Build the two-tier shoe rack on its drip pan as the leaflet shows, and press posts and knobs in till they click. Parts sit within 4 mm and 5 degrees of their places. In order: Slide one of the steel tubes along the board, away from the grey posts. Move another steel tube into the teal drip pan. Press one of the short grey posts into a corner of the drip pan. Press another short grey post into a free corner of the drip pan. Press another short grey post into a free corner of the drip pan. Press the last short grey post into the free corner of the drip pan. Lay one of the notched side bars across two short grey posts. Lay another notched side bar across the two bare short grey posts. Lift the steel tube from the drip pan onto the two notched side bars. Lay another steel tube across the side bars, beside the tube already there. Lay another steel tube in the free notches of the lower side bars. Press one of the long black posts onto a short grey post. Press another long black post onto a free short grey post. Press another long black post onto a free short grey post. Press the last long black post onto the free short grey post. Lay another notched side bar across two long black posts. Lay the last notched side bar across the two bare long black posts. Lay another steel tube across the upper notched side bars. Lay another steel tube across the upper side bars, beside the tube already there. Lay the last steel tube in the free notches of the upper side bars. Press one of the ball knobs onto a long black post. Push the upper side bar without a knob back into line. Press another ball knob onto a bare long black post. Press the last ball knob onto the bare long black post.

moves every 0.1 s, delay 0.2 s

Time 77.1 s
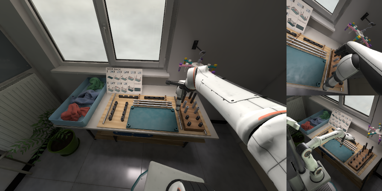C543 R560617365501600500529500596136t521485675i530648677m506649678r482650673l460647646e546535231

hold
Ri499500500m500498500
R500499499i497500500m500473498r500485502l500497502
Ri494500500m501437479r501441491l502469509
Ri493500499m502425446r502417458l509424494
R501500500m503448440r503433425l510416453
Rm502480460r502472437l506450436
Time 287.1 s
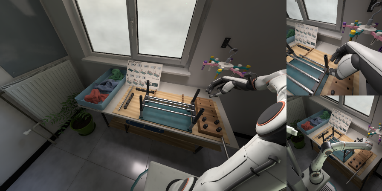C543 R616610381453588507518502598028t521542676i534591678m509591678r486557594l470555584e571541272

R457487550493503483500
R456487550493503483500
R458489548494503484500
R460490545495503484500
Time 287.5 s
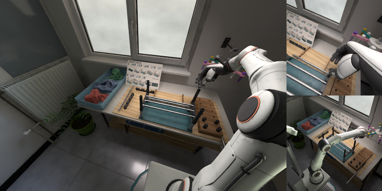C543 R601604401475597497523509597028t521542676i534591678m509591678r486557594l470555584e564542280

R469493535496502487500
R479497523498501492500
R490505512499500496500
R496511504500500498500
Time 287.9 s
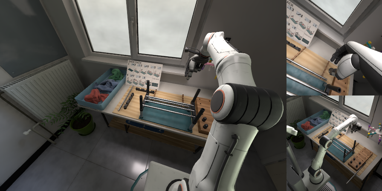C543 R587601418495599490529511595028t521542676i534591678m509591678r486557594l470555584e559548293

R500509500
hold
hold
hold
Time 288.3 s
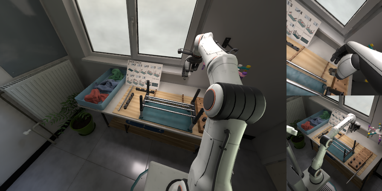C543 R585605420498599489530511595028t521542676i534591678m509591678r486557594l470555584e558548294

hold
hold
hold
R501499498
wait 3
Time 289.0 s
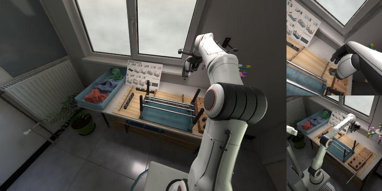C543 R585604420498599489530511595028t521542676i534591678m509591678r486557594l470555584e558548293

B500502500
B500510500
B500521500
B500531500
B500541501
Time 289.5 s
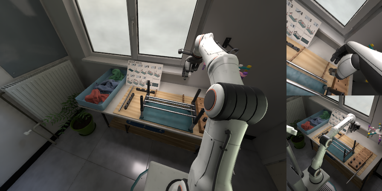C543 R585605420498599489530511595028t521542676i534591678m509591678r486557594l470555584e558548294

B500549501
B500555500
B500561500
B499565500
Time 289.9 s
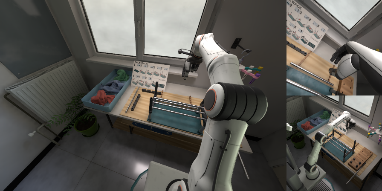C543 R585605420498599489530511595028t521542676i534591678m509591678r486557594l470555584e558548294

B499566501
B500566501
B500564500
B500561500
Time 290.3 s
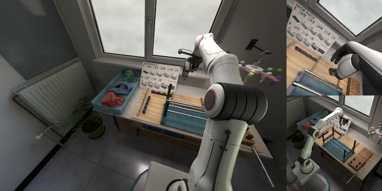C543 R585604420498599489530511595028t521542676i534591678m509591678r486557594l470555584e558548294

B500555501
B500549501
B500541500
B500532500
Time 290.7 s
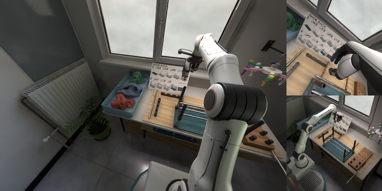C543 R586604420498599489530511595028t521542676i534591678m509591678r486557594l470555584e559548293

B500521500
B500510500
hold
hold
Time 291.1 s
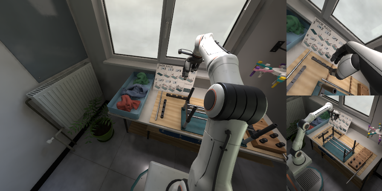C543 R586604420498599489530511595028t521542676i534591678m509591678r486557594l470555584e559548293

hold
hold
R502513503
R504528508
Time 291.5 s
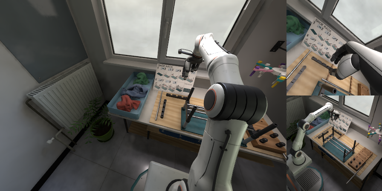C543 R585605420498599489530511595028t521542676i534591678m509591678r486557594l470555584e558548293

R505544512
R506552514
R507557516
R507559517
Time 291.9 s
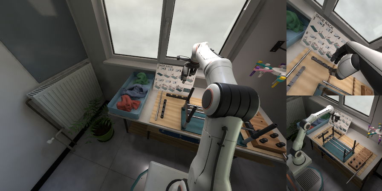C543 R587622425498599489530511595028t521542676i534591678m509591678r486557594l470555584e560552299

R507558517501501500500
R507558517
R507557516
R506553514
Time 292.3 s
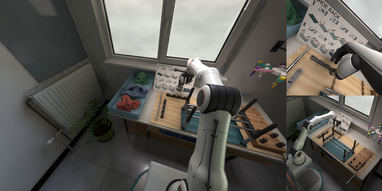C543 R590647433498599488530512595028t521542676i534591678m509591678r486557594l470555584e563561309

R504541509
R502528504
R501514500
hold
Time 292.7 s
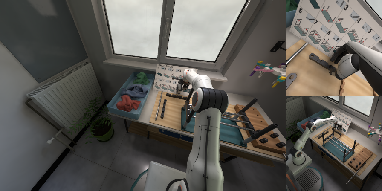C543 R591666437498599488530512595028t521542676i534591678m509591678r486557594l470555584e564570315

R501499499
hold
hold
hold
R499504499
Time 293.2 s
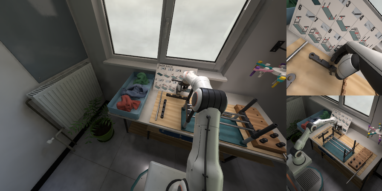C543 R592668438498599489530511595028t521542676i534591678m509591678r486557594l470555584e564570316

R498510499
R498514499
R499512499
R500509498
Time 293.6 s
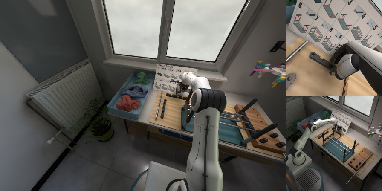C543 R591672438498599489530511595028t521542676i534591678m509591678r486557594l470555584e564571316

R501506499
R501503499
hold
hold
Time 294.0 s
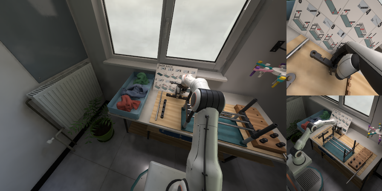C543 R591675438498599489530511595028t521542676i534591678m509591678r486557594l470555584e565572317

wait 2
R499499499t500504500i500496500m500496500
hold
R499499499t500504500i500496500m500496500
Rt501499500i500496500m500499500
Rt501501500i500501500
